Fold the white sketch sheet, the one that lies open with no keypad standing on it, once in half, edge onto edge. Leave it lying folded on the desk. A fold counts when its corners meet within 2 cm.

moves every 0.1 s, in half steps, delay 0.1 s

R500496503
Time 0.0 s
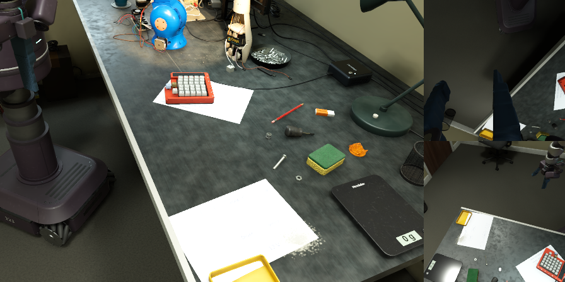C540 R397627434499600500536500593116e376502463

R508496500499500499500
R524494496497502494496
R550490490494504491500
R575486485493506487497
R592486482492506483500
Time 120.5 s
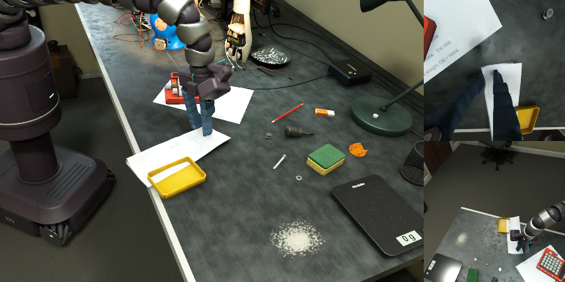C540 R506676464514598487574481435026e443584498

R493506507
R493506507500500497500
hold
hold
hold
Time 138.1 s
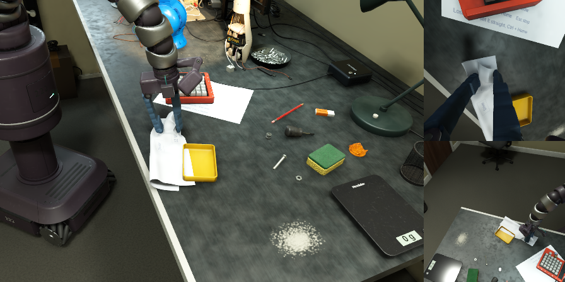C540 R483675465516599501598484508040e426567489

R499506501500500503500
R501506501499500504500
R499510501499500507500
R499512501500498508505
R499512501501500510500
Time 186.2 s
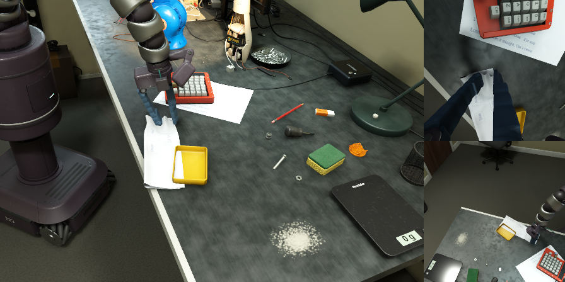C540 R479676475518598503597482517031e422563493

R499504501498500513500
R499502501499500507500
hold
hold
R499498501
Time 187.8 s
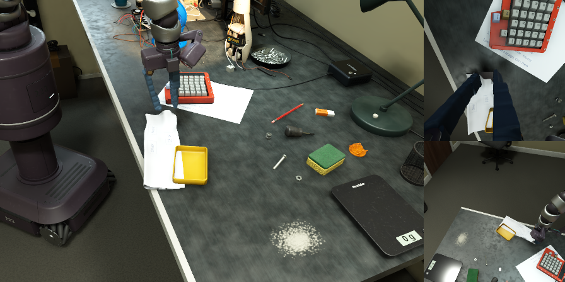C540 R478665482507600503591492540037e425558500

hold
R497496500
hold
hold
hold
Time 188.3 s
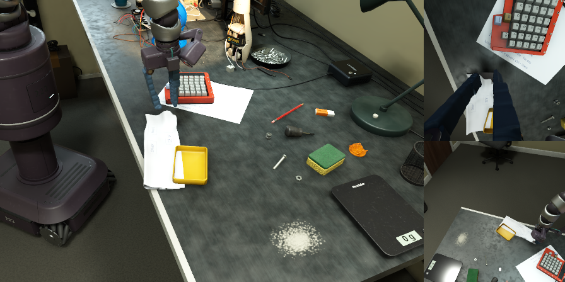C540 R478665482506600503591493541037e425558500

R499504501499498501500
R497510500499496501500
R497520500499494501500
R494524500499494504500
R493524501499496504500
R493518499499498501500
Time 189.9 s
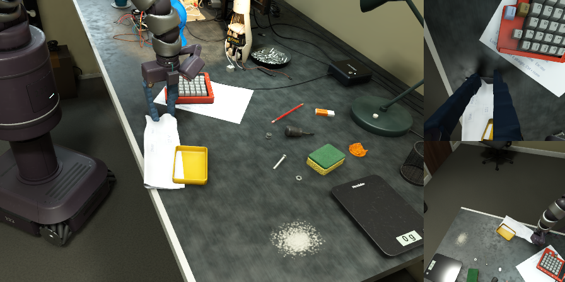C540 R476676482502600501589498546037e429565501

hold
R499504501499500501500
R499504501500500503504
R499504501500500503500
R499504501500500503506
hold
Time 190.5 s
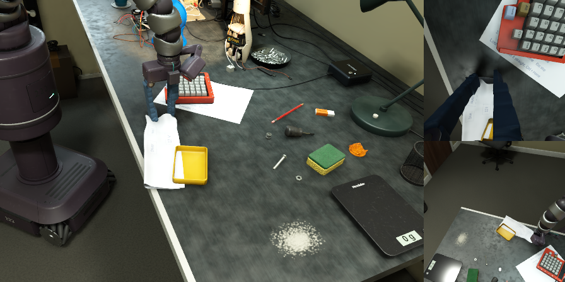C540 R476676482500600500589500546046e430565501

R499504501500500500506
hold
R499504501501500501505
R499504501503502500500
R499504501501502499506
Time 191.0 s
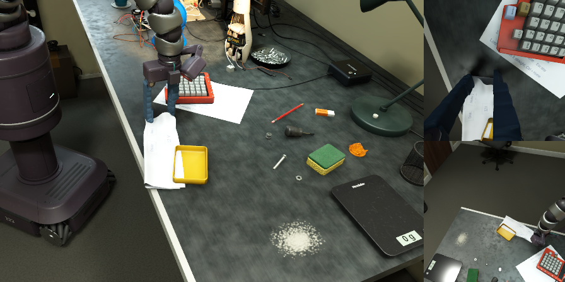C540 R476676482500600499589500546056e430565502

R499504501501500499500
R499504501501500499503
hold
hold
hold
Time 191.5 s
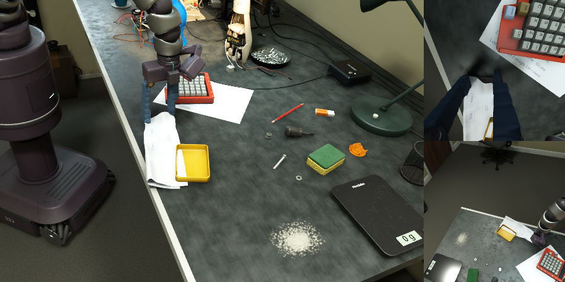C540 R476676482501600500589499546065e430565501

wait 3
R499504501503500497500
R499504501504500496500
R499504501504500493500
hold
R499504501503500497500
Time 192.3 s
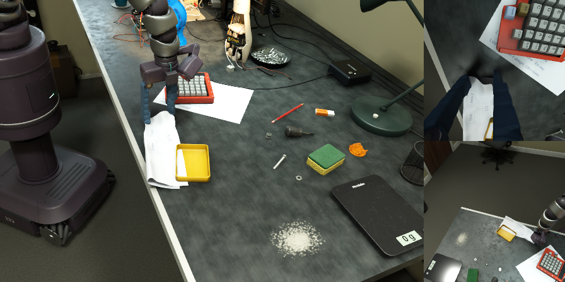C540 R476676482505600502589495546065e428564500

R499504501501500499504
R499504501501500499500
R497504500503500497507
hold
R499504501501500499504
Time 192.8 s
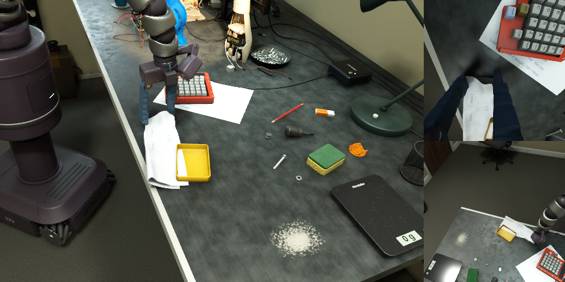C540 R476676482505600503589494546072e427564499

hold
R499504501503500497500
hold
hold
hold
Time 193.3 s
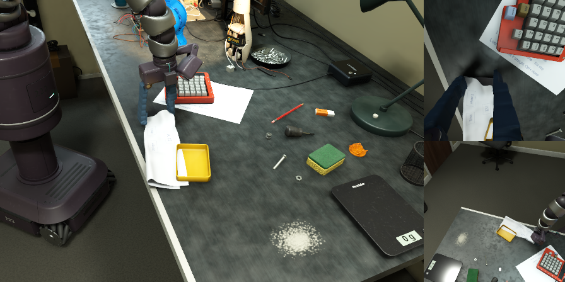C540 R476676482506600503589494546076e427563499

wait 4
R499500501
R499494501
R499484501
R500474500
R500470500
R500470503500500500504
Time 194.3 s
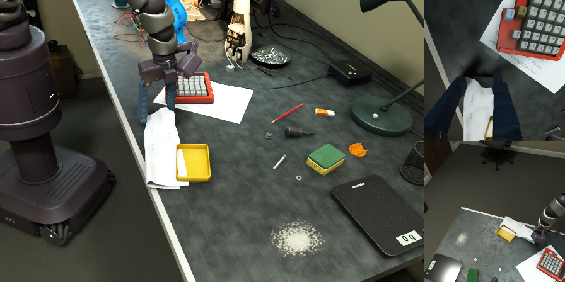C540 R476673482507600503589493546076e426562499

R507468507
R515466513500500500507
R521464516
R520466520
R517472517
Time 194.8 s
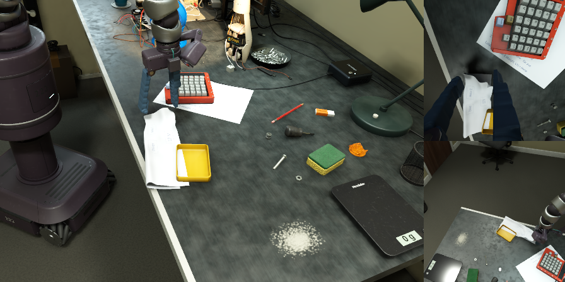C540 R479665484506600503589493546084e426558502

R514478511
hold
hold
hold
hold
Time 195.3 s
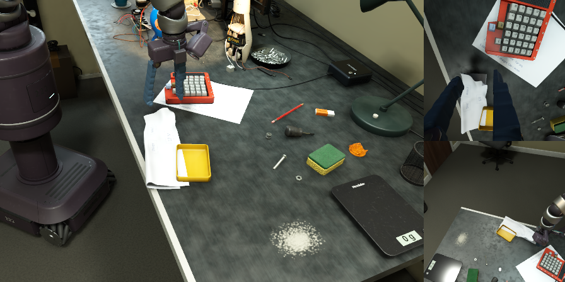C540 R482661486506600503589493546084e427557503

R499496501
hold
hold
hold
R499496501
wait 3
R493498493500492500500
R487500482500484500492
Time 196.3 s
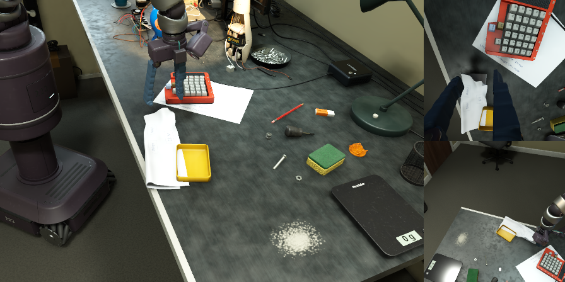C540 R482661486506600504588493548084e427557503

R482502470500476500500
R479502464500468500484
R476502462499466499500
R475502460499466499490
R475502463500468500500
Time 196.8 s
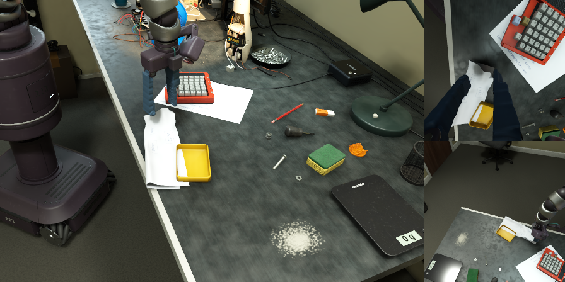C540 R476662476506600505570492571057e424558495

R479504464499470501493
R486508474499478501500
R492512486500488500500
R497516494
R501516499
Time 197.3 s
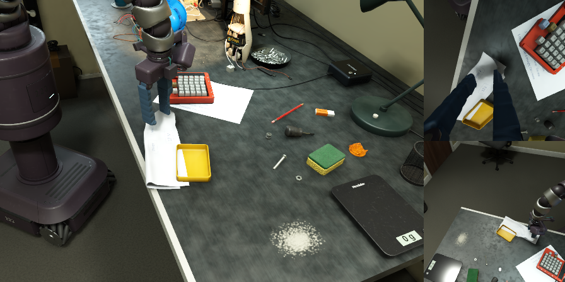C540 R473666470504600507557492582050e423561490

R504516501497500500500
R506514503
R506514503
R504514501
R503512503
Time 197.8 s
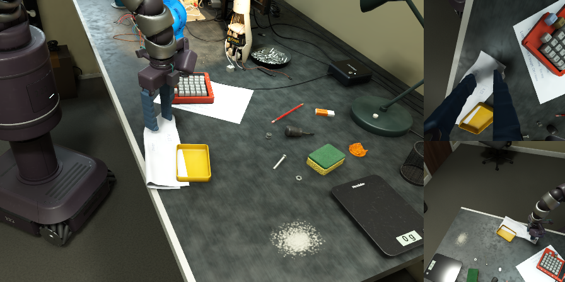C540 R474671471504600506557493582050e426564490

R503512503
R503512503
R501510501
R501508501501500499500
R501506501
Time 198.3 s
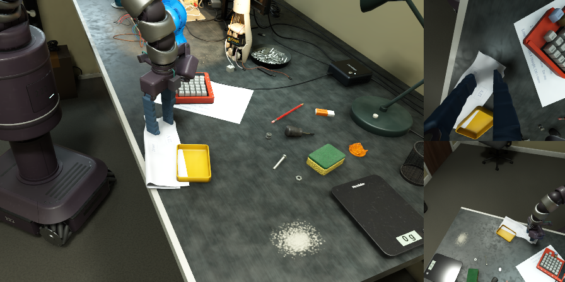C540 R475674471504600506557493582050e427566490

R500506500501500499500
hold
hold
R500500503
hold
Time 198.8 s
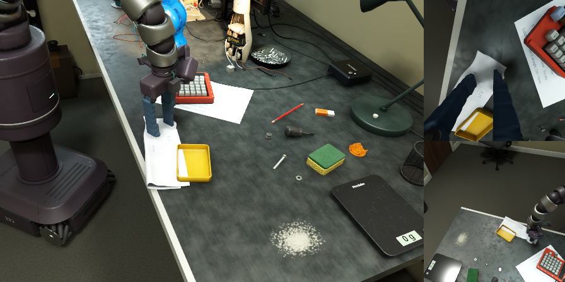C540 R475676471504600507557492582050e427568490

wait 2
R500498503501500499500
R500498503503500497503
R503498506
R504498507501500499503
R504496510503500497500
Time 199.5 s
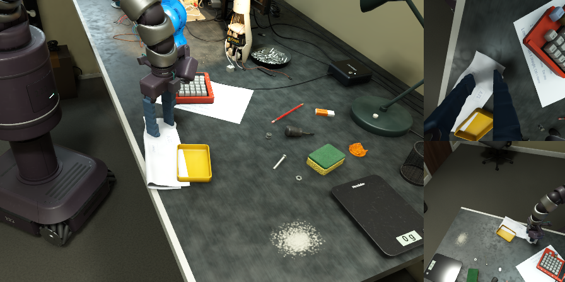C540 R476676472505600508557491582055e427568490

R503494509506500494504
R504494510507500496500
R504496510506500497505
R506496509
R503498506
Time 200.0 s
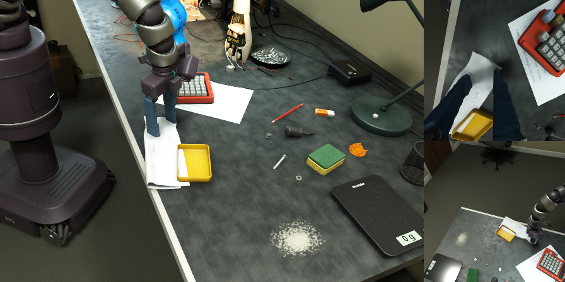C540 R477675474507599511557487581064e426567489

R503498506
hold
R500498503
R499498501501500499503
hold
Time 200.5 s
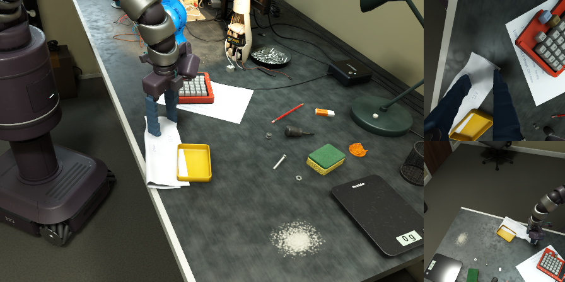C540 R478675474508599511557486581065e427567489

hold
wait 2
R500498503
hold
R501500504501500499503
R504500507500500500506
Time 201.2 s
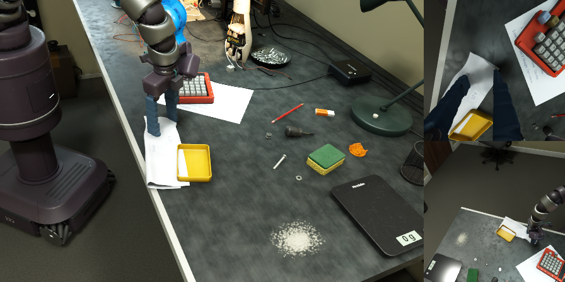C540 R478675475508599512556486581068e427567489

R504502510
R504502510497500500505
R506502511
R506502511500500500504
R504502510500500500500
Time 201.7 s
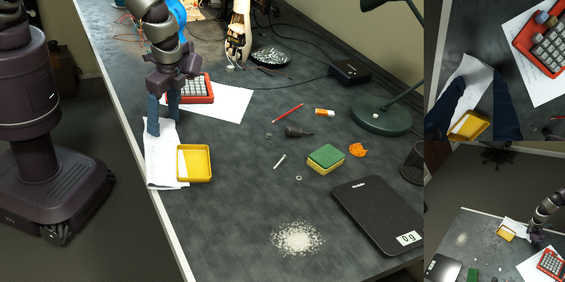C540 R480675477507599509557488582082e429568492

R504502507499500501500
R504502507
hold
hold
R500500503503500497503
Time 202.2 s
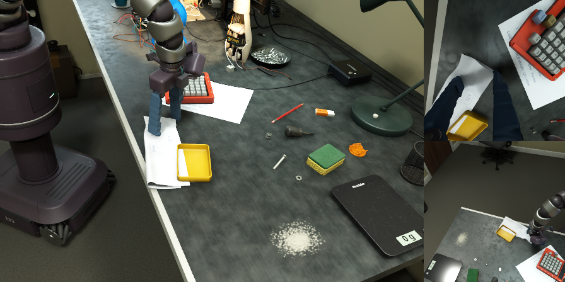C540 R481676478505600508557491582084e430568494

hold
hold
R500498500
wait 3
R500494500
R500486500
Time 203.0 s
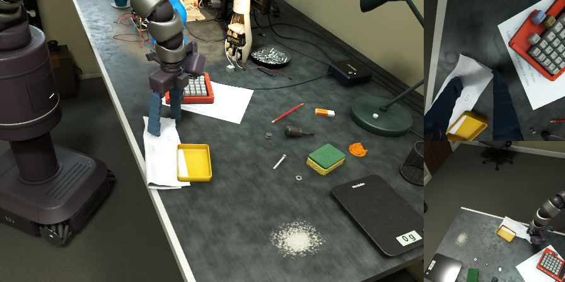C540 R481676479505600508557491582087e430568494

R500476500
R499468501
R500466503500502500500
R500468503500506500500
R501470507500516500500
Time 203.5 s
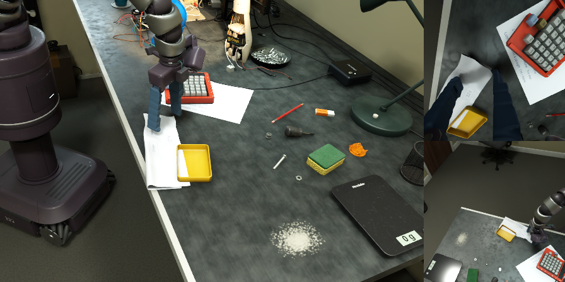C540 R481669479506599508558490581087e428564495

R503472511500524500500
R503474514499530501500
R504476516500536503500
R504478516500536503500
R506478514499536501500
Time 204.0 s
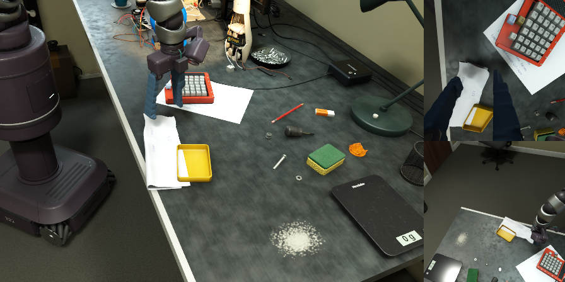C540 R482664481507600506576491565087e428560498

R506476514500536500500
R504478513500534500500
R501486510499526501500
R500490508499518501500
R500494503500508500500
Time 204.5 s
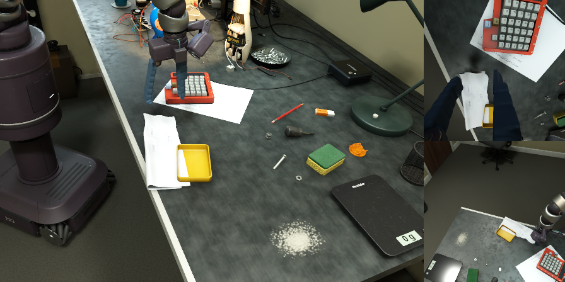C540 R483659485507600503592492538087e428557503

hold
hold
hold
R489498486500502500490
R476500467500506500472
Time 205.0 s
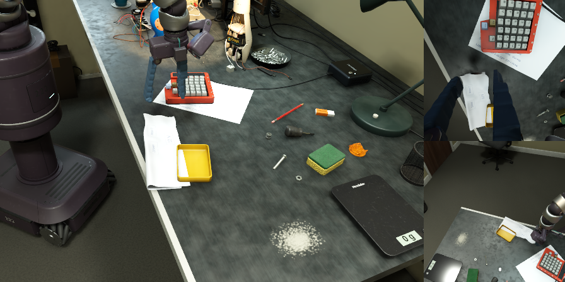C540 R483659484507600502594493534084e427556502

R464504449500510503500
R454508436500512503473
R451508430500512503500
R451508430499512504475
R452510432499512504500
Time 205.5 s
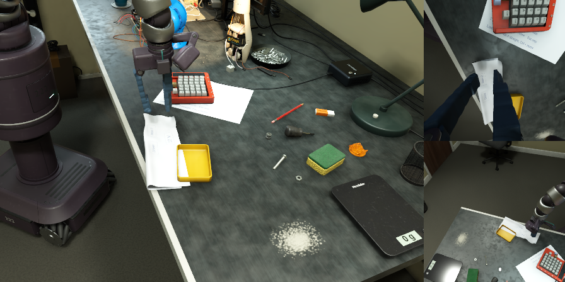C540 R471661466505600502597494524031e421557491

R455510435497510503489
R464518446497508503500
R476526464
R485532473
R489530483
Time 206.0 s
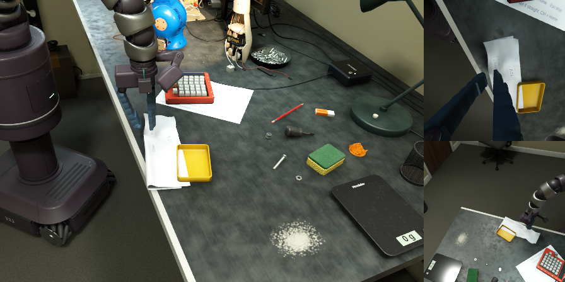C540 R463668453503600501598496518020e418561482

R494524491
R497520497
R497516500
R499514501
R499510501
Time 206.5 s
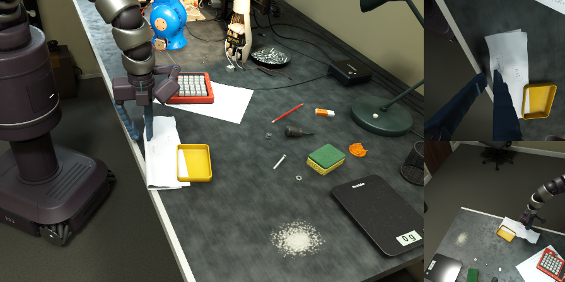C540 R462674452503600501598496518020e418565480

R499508501
R499506501
R499506501
hold
hold
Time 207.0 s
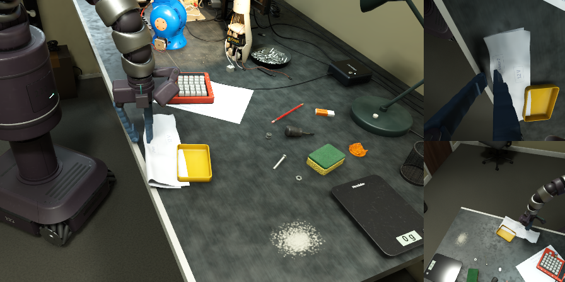C540 R462676452504600500598496518020e418566480

hold
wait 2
R501504504
R504504507500496500500
R507504513500492500500
R510504518501490501500
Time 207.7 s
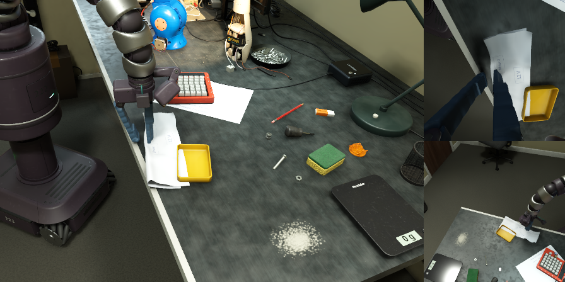C540 R463676453504600500598496521020e419566481

R513504521501488501500
R513504521501486499500
R510504521501486499500
R508504520500488500500
R507504516500490500500
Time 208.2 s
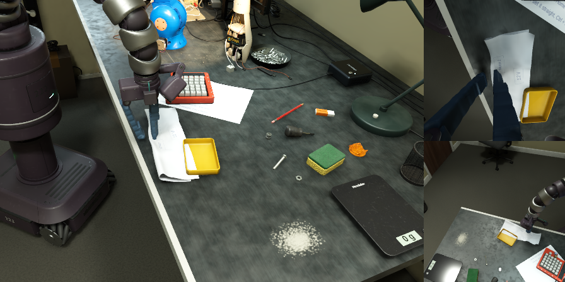C540 R466676457503600501595497532020e421566484

R504504513
hold
R500504506500498500500
hold
hold
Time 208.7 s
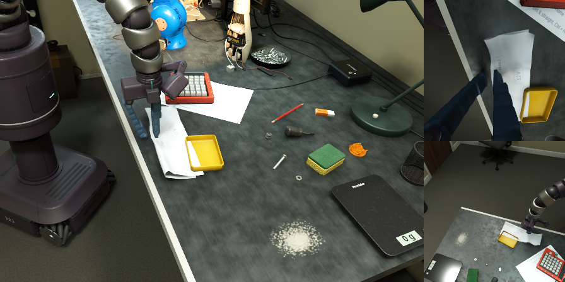C540 R466676458503600501594496535020e422566484

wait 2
R500498503
R500490503
R500478503
R499468501500500500497
R503464492501502496500
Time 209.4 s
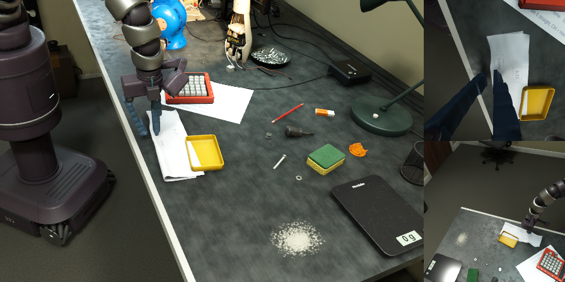C540 R467673459503600501594496535020e421565485

R507464479503504492500
R513464459504506487500
R519468445506506483500
R522480434507504482500
R523490427504504482497
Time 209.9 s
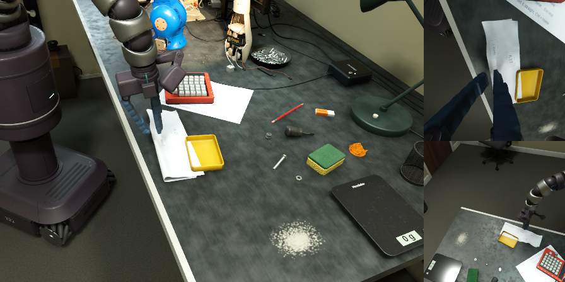C540 R471665448515599505594485530017e417562478

R523502427504502484500
R525502425503500486500e500554443
R523504427502500484500
R523502429502500484500
R519504448502500487500e495560452
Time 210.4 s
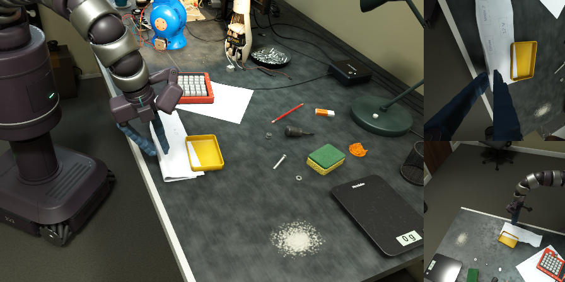C540 R477665428528596510591471529014e415576463

R514502463e492544463
R507496484500502494500e497522483
R503498500
hold
R497498503
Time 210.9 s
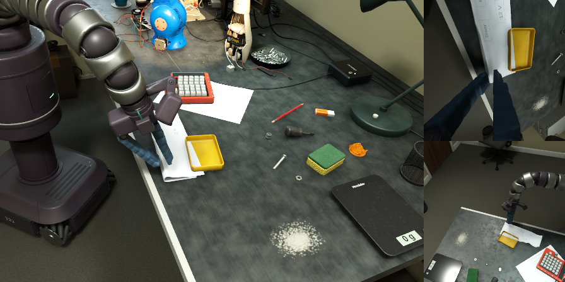C540 R480666421533594510590466528014e415586455

hold
hold
hold
R500496506
hold
R500496503
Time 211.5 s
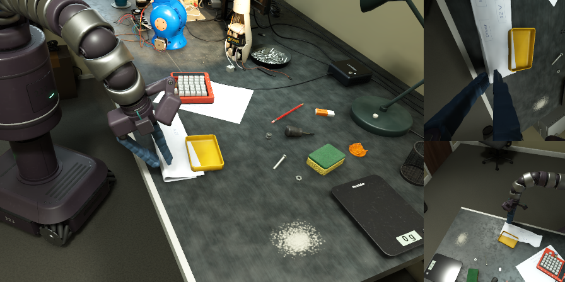C540 R480666421533594510590466527014e414585455

hold
hold
R493496510497498506504
R487498518496498513513
R480498528494500523500
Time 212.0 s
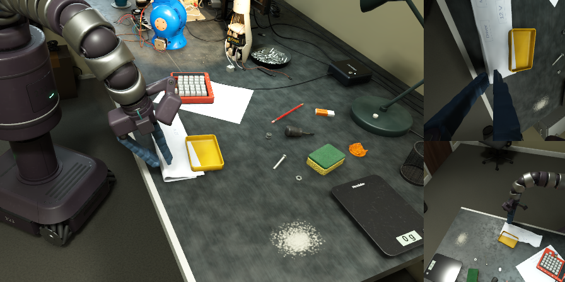C540 R479666422530595509591469529023e416583457

R471500534493500530509
R469498537490500532500
R469496537490500532504
R474496531491500525500
R483498520494496517505
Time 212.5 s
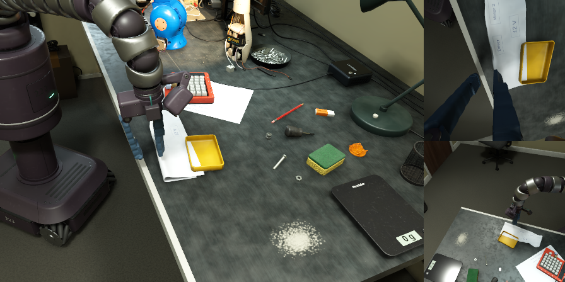C540 R472667430506600502595494530040e424580466

R491496508499478510500
R497498503501454504508
R499498504501426501500
R497496503501408501508
R497496503503404500500
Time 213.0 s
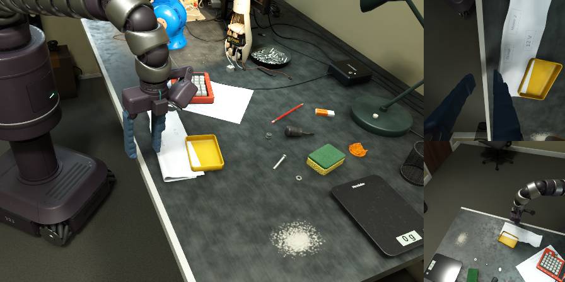C540 R470667433498600499579502561053e426581468

R500498503503402500508
R499496501503402500500e500514494
R500496503503402500508
R500496503501400499500e501504499
R499498501503402500508e503506503
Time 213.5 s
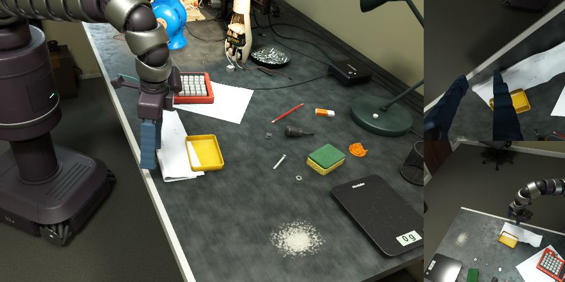C540 R470667433497600500497500600077e425583466

R500496503501402501500e507508504
R500496500500400500508
R499496501500400500500e503506500
R499496501500400500508
R499496504501402501500e506506503
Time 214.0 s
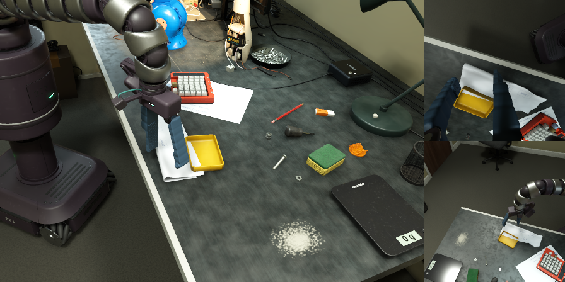C540 R470667432498600500417498555093e425583466

R497498500501404501504
R501498504500424500500e503508500
R497498500500450500500e504502504
R499502504500474503500
R499512501499494504500
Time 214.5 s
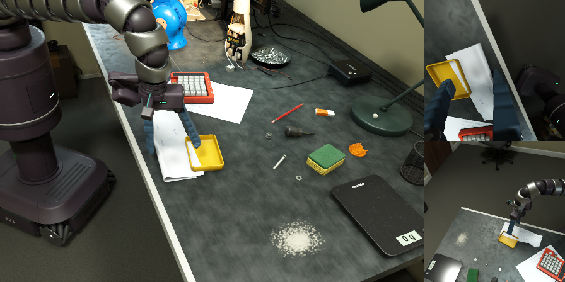C540 R470667433498600500402498481105e425583467

R499524504497500506500
R499528504499500507500e520538509
R497522503e521532504
R497516500e514518506
R497510500499502501500e507516507
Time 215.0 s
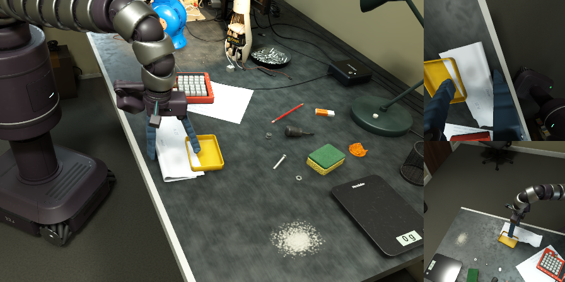C540 R470673433493600499403493478105e429590468

R499506504
hold
R499498501
hold
hold
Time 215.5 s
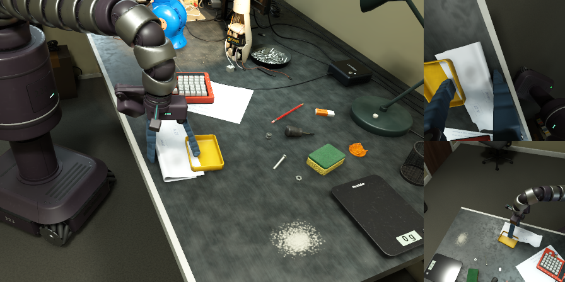C540 R470676433493600499403492479105e430591469

hold
hold
R497496500
R496496499
hold
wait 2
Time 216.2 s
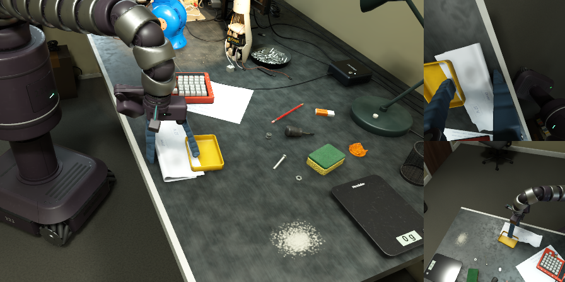C540 R470676432493600499403492479105e430591468

R500498503500500497497
hold
R503496503500500494500
R508494503500500494492
R507494504500500494500
